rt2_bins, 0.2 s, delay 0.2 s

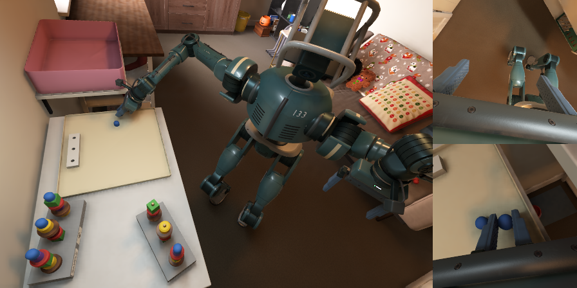R 337 -630 44, 43 -48 -77, -75 -67 0, 23. L 299 292 320, 0 0 -100, 0 -100 0, 110. Base. Camera 753 79 778, -60 -27 -76, -57 80 17

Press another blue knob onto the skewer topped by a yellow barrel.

0 141 158 137 128 128 135 255 128 128 128 128 128 128 0 128 128 128
